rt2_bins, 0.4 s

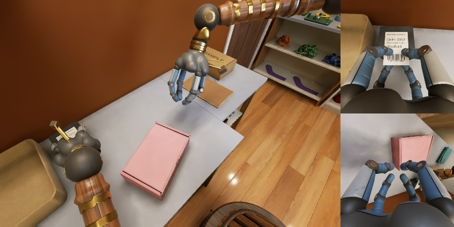R 646 -123 185, -13 52 -85, 54 75 38, 30, tips 0 -25 179, 25 0 179, 0 25 178, -25 0 179. L 846 269 80, 77 1 -64, 46 -71 54, 40, tips 0 29 179, 30 0 179, 0 -30 179, -29 0 179. Base. Camera 379 229 623, 44 -46 -77, -73 -68 -1

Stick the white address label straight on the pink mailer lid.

0 128 128 128 128 128 128 216 128 128 128 128 128 128 128 128 128 128 128 128 128 129 128 128 128 128 203 128 128 128 128 128 128 128 128 128 128 128 128 128 128 128
